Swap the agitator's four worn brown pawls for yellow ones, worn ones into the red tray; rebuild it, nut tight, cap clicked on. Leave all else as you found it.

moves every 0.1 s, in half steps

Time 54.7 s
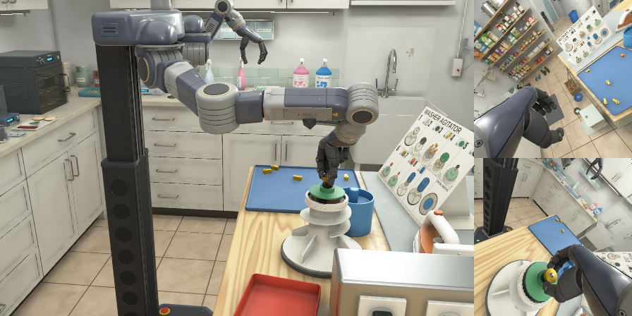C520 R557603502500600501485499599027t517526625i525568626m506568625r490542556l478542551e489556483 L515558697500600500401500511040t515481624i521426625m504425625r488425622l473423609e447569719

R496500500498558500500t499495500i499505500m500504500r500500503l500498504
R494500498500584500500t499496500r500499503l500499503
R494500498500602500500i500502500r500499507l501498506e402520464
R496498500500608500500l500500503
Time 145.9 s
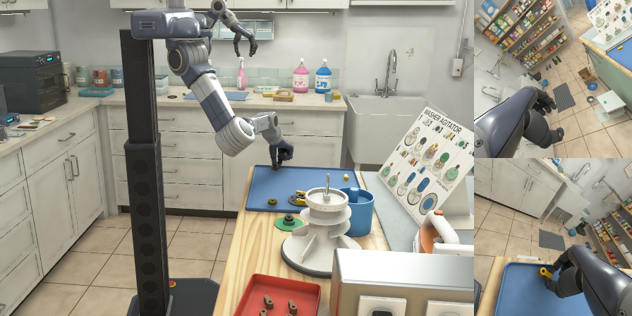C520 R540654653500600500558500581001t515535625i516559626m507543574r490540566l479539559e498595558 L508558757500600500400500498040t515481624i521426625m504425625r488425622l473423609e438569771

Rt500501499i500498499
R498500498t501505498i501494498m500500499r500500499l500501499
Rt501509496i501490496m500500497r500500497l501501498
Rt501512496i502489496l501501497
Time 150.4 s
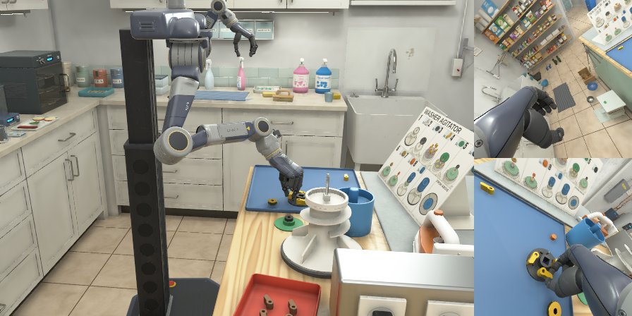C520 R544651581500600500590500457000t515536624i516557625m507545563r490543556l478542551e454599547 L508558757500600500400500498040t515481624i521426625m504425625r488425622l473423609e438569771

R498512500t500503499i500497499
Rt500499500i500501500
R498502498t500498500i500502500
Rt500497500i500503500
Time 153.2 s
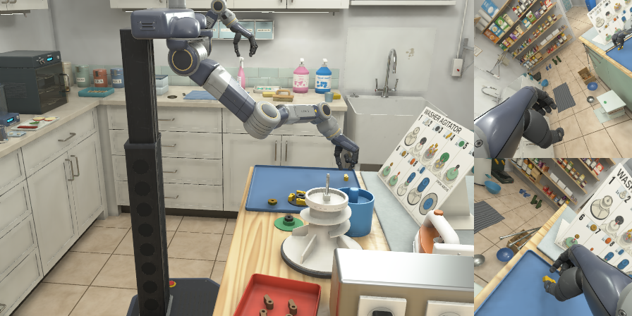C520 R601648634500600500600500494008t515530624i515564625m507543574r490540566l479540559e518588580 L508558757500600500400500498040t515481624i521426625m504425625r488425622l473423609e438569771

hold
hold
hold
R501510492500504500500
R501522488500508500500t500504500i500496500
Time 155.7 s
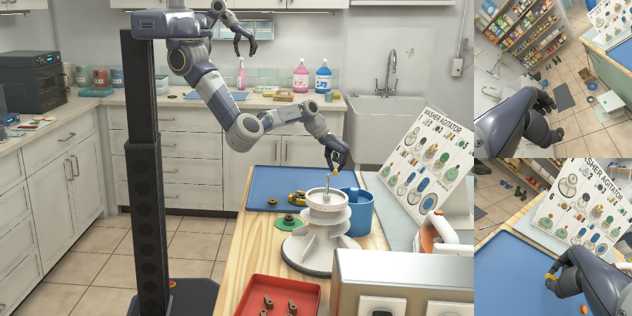C520 R586642611501600500597500475000t515535624i516556625m507544564r490541557l479541552e502595562 L508558757500600500400500498040t515481624i521426625m504425625r488425622l473423609e438569771

R420512401500518502500e399534456
R420512401500518502500m500501499r500502499e397528463
R424512403500518502500e398522474
R433510416500516500500e409514483
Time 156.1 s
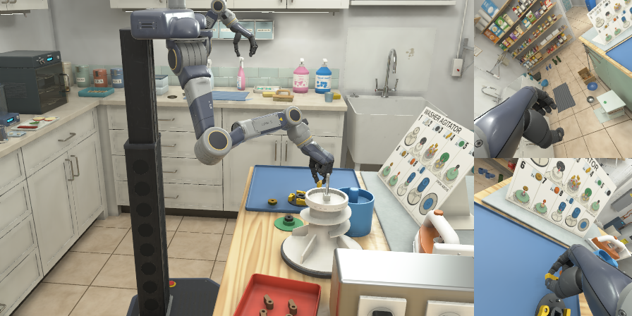C520 R569644590500600501592500462000t515535624i516556625m507545563r490543556l478542551e479602554 L508558757500600500400500498040t515481624i521426625m504425625r488425622l473423609e438569771

R445510431500514500500e427508488
R464512455500510502500
R480512476
R491508489
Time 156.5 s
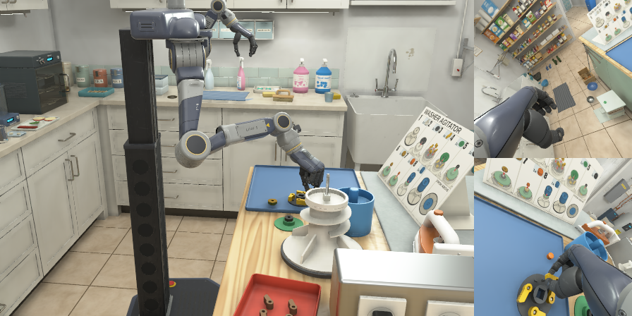C520 R560646580501600501589500455000t515535624i516556625m507545563r490543556l478542551e467603553 L508558757500600500400500498040t515481624i521426625m504425625r488425622l473423609e438569771

hold
hold
hold
hold
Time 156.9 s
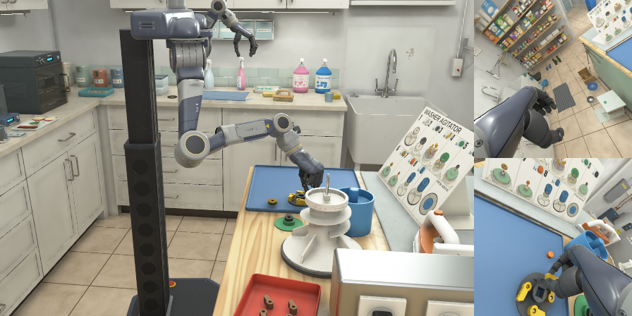C520 R560647579500600500589500455000t515535624i516556625m507545563r490543556l478542551e467603553 L508558757500600500400500498040t515481624i521426625m504425625r488425622l473423609e438569771

hold
hold
R505500512
R510500525500502500500
R510502523
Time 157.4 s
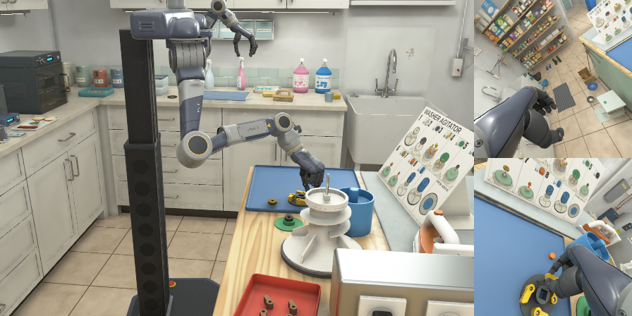C520 R561647582500600500589500455000t515535624i516556625m507545563r490543556l478542551e469604554 L508558757500600500400500498040t515481624i521426625m504425625r488425622l473423609e438569771

R507506515
R502510504
R498512500
R496512498
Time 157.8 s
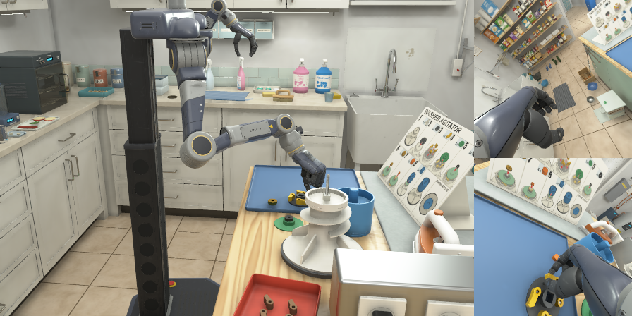C520 R562649584500600500589500454000t515535624i516556625m507545563r490543556l478542551e471605555 L508558757500600500400500498040t515481624i521426625m504425625r488425622l473423609e438569771

R498510500
R498506500
hold
R498500498
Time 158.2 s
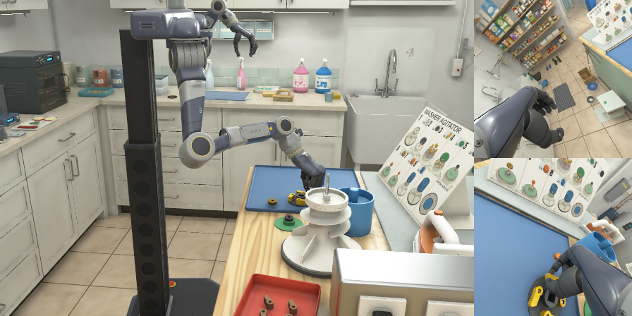C520 R562650584500600500589500455000t515535624i516556625m507545563r490543556l478542551e470605556 L508558757500600500400500498040t515481624i521426625m504425625r488425622l473423609e438569771

R498500498
hold
hold
R498506500t501505498i501495498
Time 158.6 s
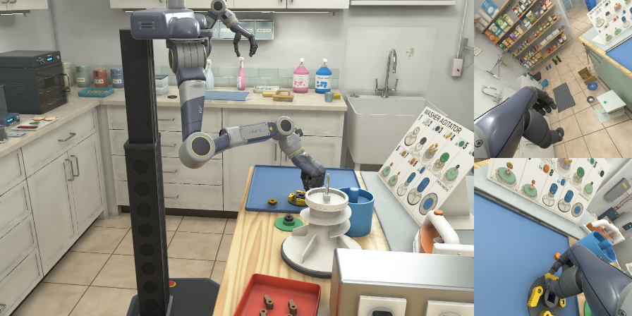C520 R562651584500600500589500455000t515535624i516556625m507545563r490543556l478542551e470605556 L508558757500600500400500498040t515481624i521426625m504425625r488425622l473423609e438569771

R498512500t500501500i500499500
Rt500498500i500501500
R498502498t500497500i500503500
hold
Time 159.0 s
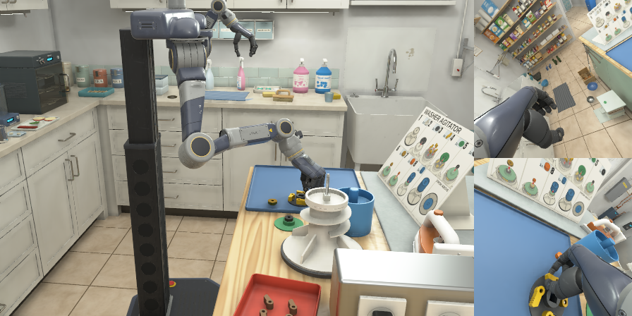C520 R562652584500600500589500454003t515533624i516558625m507545563r490543556l478542551e470605556 L508558757500600500400500498040t515481624i521426625m504425625r488425622l473423609e438569771

hold
Ri499502500m500500502r500499502l500499501
Ri499502500m500499506r500498506l500498505
R498496500i499502500m500499504r500498504l500498504
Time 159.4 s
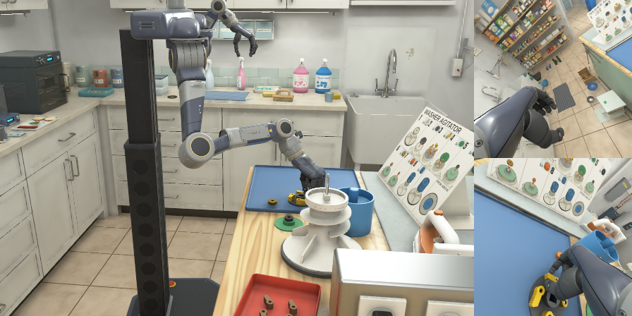C520 R562652584500600500589500455006t515532624i515561625m507545565r490542558l478541552e470605556 L508558757500600500400500498040t515481624i521426625m504425625r488425622l473423609e438569771

R496476500m499499507r500497504l501499506
R494456500500504500500t500495500i499505500m499501504r500498504e509492491
R480456496500528500500t500488500i500511500l501500504e511504509
R468464495500556500500m500500502l500500502e513520535
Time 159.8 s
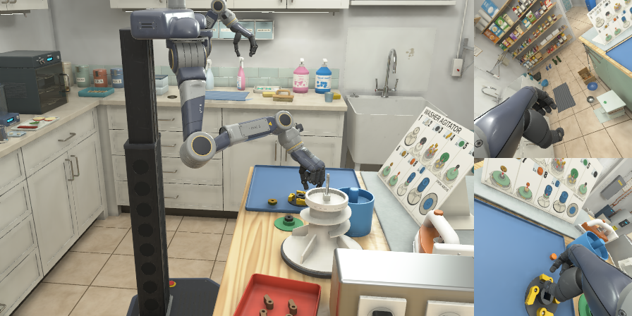C520 R561645583500600500585500447013t515528624i515566625m506545571r490539563l479539558e471605556 L508558757500600500400500498040t515481624i521426625m504425625r488425622l473423609e438569771

R462478495500570500500m500500502r500500502e520526548
R464492495498570500500l500500501e522522546
R474512496498544500500m500500502r500501501e510514531
R484524497500516500500m500499501r500501501
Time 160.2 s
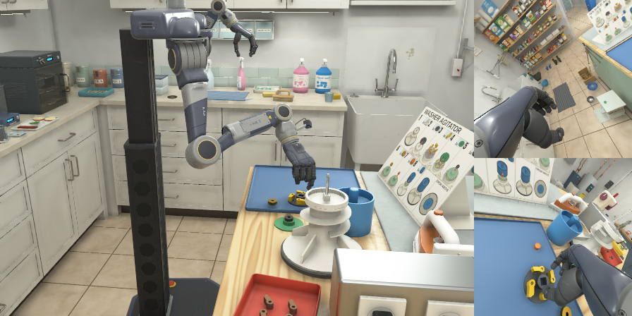C520 R554643583501600500553500415023t515520624i515573625m506545573r490539565l479539559e474610565 L508558757500600500400500498040t515481624i521426625m504425625r488425622l473423609e438569771

R490518497m500499501
hold
hold
hold
hold
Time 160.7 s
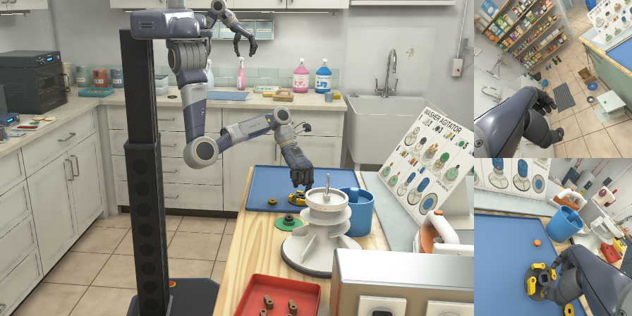C520 R553646583501600500552500415023t515520624i515573625m506544574r490540566l479539560e472611566 L508558757500600500400500498040t515481624i521426625m504425625r488425622l473423609e438569771

R498514498
R498528498t500504500i499497500
R498532500500500500500i499496500
R498528498i500496500
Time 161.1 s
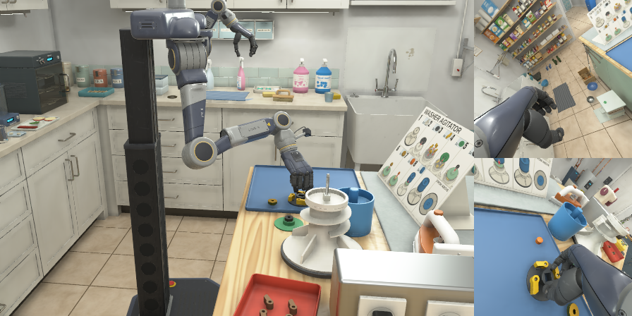C520 R553651583500600500552500415020t515523624i515571625m506544574r490540566l479539560e471611567 L508558757500600500400500498040t515481624i521426625m504425625r488425622l473423609e438569771

R498516500t500503500i500495500
R498504500
Rt501503500i501495499
Rt501508499i502490498m500500497r500500498l500500498
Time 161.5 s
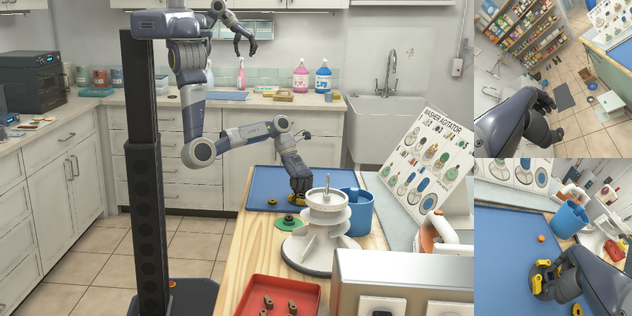C520 R553653583500600500552500415017t515524624i515569625m506544574r490540566l479539560e470612568 L508558757500600500400500498040t515481624i521426625m504425625r488425622l473423609e438569771

Rt501512497i502486496r500500497l501500497
Rm500500497
R498496500t501514496i501486496m500500497r500500497l501501497
R498478498t501514497m500500497r500500497
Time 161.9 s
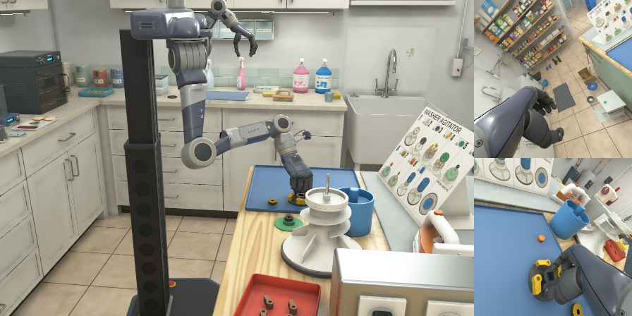C520 R553652583500600500552500415016t515525624i515567625m506544570r490540562l479540556e470612568 L508558757500600500400500498040t515481624i521426625m504425625r488425622l473423609e438569771

R500454496500494500500m500500497l500500498e513490483
R507432491500470500500m500500497r500500497l500500498e507480462
R515418485500444500500e497468442
R520412480500424500500m500500497r500501497l500501498e492456425
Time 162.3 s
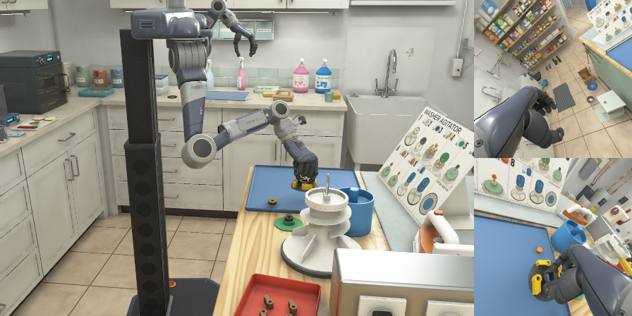C520 R556637581500600500575500434016t515525624i515567625m506544566r490540559l479540554e471607560 L508558757500600500400500498040t515481624i521426625m504425625r488425622l473423609e438569771

R524414478500414500500e489444419
R524416476502410500500m500501497l500501498e491432419
R524416478502410502500r499501499e499420420
R526414478502410500500
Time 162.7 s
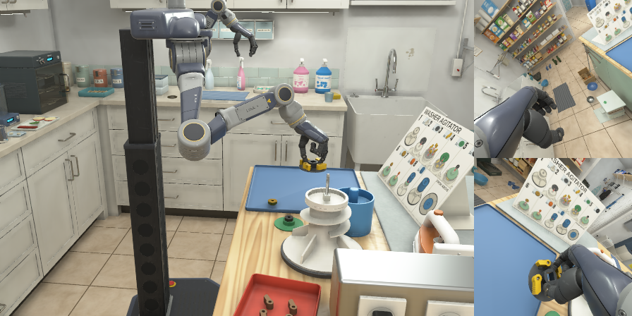C520 R561618576499600499600501496016t515525624i515567625m506545563r490541557l478541552e470593542 L508558756500600500400500498040t515481624i521426625m504425625r488425622l473423609e438569771

R526412478502410500500
R526412476502410498500r500501499
R528412478502410498500
R528412478502410500500
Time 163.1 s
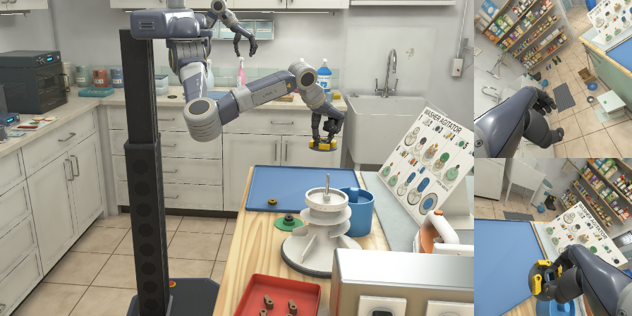C520 R567599571499600499580501560016t515525624i515567625m506545563r490542556l478541551e477575532 L508558756500600500400500498040t515481624i521426625m504425625r488425622l473423609e438569771

R526416480502416500500
R519434488504434498500
R511456493502456498500
R502478496500478500500
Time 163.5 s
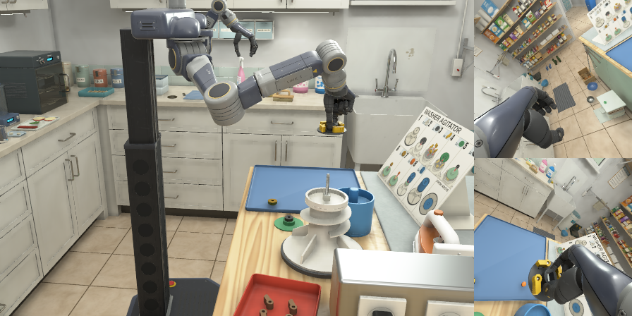C520 R572587569500600500546500589016t515525624i515567625m506545563r490542556l478541551e491564532 L509558756500600500400500498040t515481624i521426625m504425625r488425622l473423609e438569771

R498492498500492500500
hold
hold
hold
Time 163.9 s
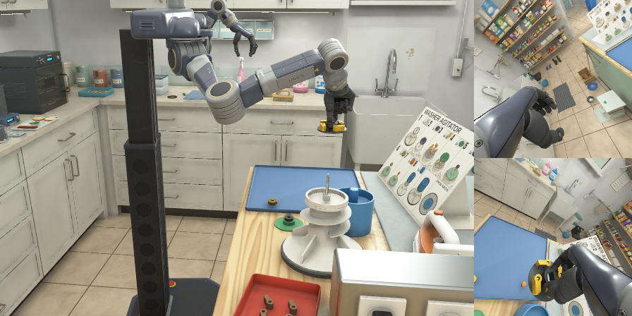C520 R571587568500600500545500589016t515525624i515567625m506545563r490542556l478541551e493564533 L508558756500600500400500498040t515481624i521426625m504425625r488425622l473423609e438569771

hold
hold
R496500502
hold
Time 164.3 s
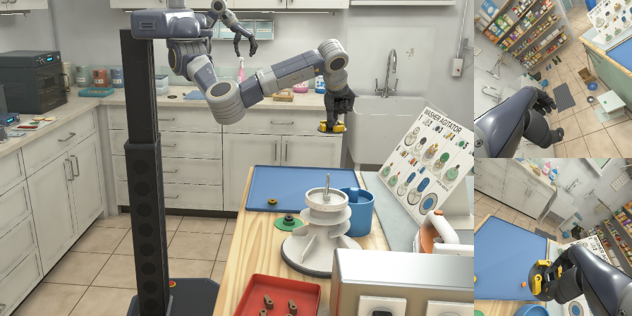C520 R571587569500600500545500589016t515525624i515567625m506545563r490542556l478541551e492564533 L508558757500600500400500498040t515481624i521426625m504425625r488425622l473423609e438569771

hold
R498498500
hold
B500497499
B499488496
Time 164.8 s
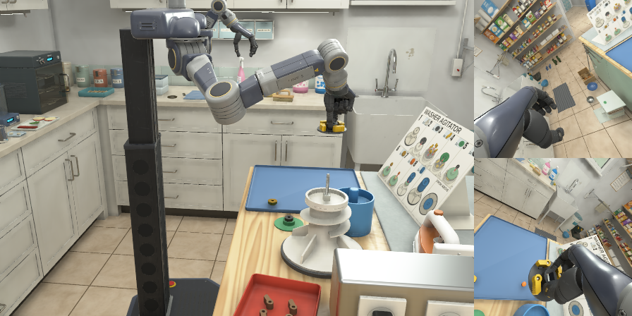C520 R571587568500600500545500589016t515525624i515567625m506545563r490542556l478541551e492564532 L509559756500600500400500499040t515481624i521426625m504425625r488425622l473423609e438569770

Rt500514496r500501499 B499475491
B498462487
B498452484
B497446482
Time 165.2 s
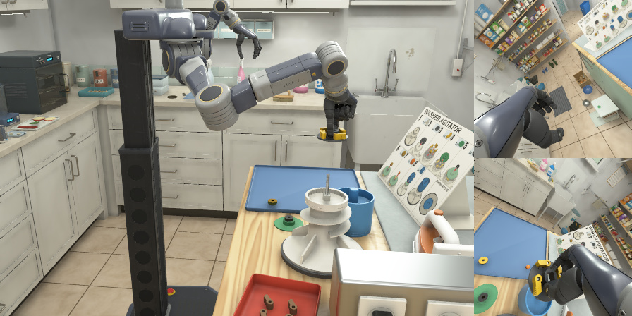C520 R567587544500600500549500587016t514525624i515567625m506545563r490543556l478541551e487564515 L512558735500600500400500503040t515481624i521426625m504425625r488425622l473423609e442568755

B497443481
B497444481
B498448482
B498455484
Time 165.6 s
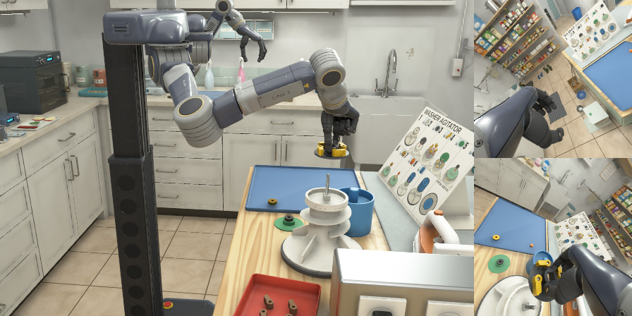C520 R560587512500600500554500584016t514525624i515567625m506545563r490543556l478541551e478564488 L516558705500600500400500508040t515481624i521426625m504425625r488425622l473423609e447569730

B498465488
B499477492
B500490496
hold
